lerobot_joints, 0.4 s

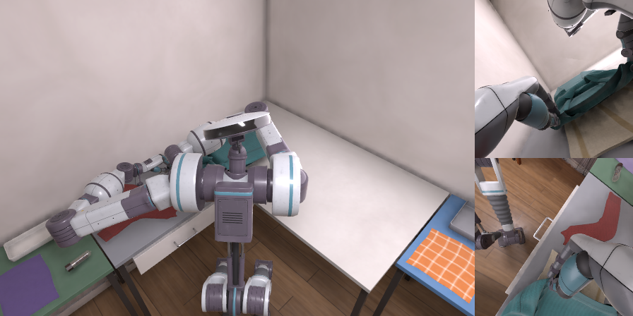R joints 123 -14 -97 113 89 -82 -10, 313 270 72, 43 -40 -81, -60 55 -59, 0, tips 19 42 152, 29 57 153, 6 58 154. L joints 138 119 -126 124 151 -31 -89, 472 436 68, 44 -39 -81, -60 54 -59, 0, tips 21 -50 155, 30 -67 156, 5 -62 155. Torso joints 370. Base. Camera -788 -133 1292, 74 10 -66, 9 -99 -5
{"right_j1.pos": 123.3, "right_j2.pos": -14.4, "right_j3.pos": -97.2, "right_j4.pos": 113.2, "right_j5.pos": 88.5, "right_j6.pos": -81.6, "right_j7.pos": -9.9, "right_grip.pos": 0, "right_thumb_x.pos": 19.0, "right_thumb_y.pos": 41.5, "right_thumb_z.pos": 151.7, "right_index_x.pos": 29.2, "right_index_y.pos": 57.2, "right_index_z.pos": 152.9, "right_middle_x.pos": 5.7, "right_middle_y.pos": 57.8, "right_middle_z.pos": 153.5, "left_j1.pos": 137.7, "left_j2.pos": 118.6, "left_j3.pos": -126.3, "left_j4.pos": 124.3, "left_j5.pos": 150.9, "left_j6.pos": -30.6, "left_j7.pos": -88.9, "left_grip.pos": 0, "left_thumb_x.pos": 21.2, "left_thumb_y.pos": -50.2, "left_thumb_z.pos": 154.5, "left_index_x.pos": 30.2, "left_index_y.pos": -67.1, "left_index_z.pos": 155.8, "left_middle_x.pos": 5.3, "left_middle_y.pos": -61.6, "left_middle_z.pos": 155.2, "t1.pos": 369.6, "forward.pos": 0.0, "left.pos": 0.0, "turn_left.pos": 0.0}

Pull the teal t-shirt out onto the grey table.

{"right_j1.pos": 115.7, "right_j2.pos": -16.5, "right_j3.pos": -97.3, "right_j4.pos": 111.6, "right_j5.pos": 82.4, "right_j6.pos": -86.1, "right_j7.pos": -8.9, "right_grip.pos": 0, "right_thumb_x.pos": 22.1, "right_thumb_y.pos": 47.7, "right_thumb_z.pos": 150.6, "right_index_x.pos": 29.5, "right_index_y.pos": 52.1, "right_index_z.pos": 150.9, "right_middle_x.pos": 6.0, "right_middle_y.pos": 56.8, "right_middle_z.pos": 152.5, "left_j1.pos": 139.8, "left_j2.pos": 120.8, "left_j3.pos": -130.4, "left_j4.pos": 121.7, "left_j5.pos": 151.7, "left_j6.pos": -33.4, "left_j7.pos": -93.2, "left_grip.pos": 0, "left_thumb_x.pos": 23.2, "left_thumb_y.pos": -68.5, "left_thumb_z.pos": 148.6, "left_index_x.pos": 29.3, "left_index_y.pos": -56.4, "left_index_z.pos": 151.7, "left_middle_x.pos": 6.3, "left_middle_y.pos": -56.0, "left_middle_z.pos": 151.7, "t1.pos": 370.4, "forward.pos": 0.1, "left.pos": 0.0, "turn_left.pos": 0.0}
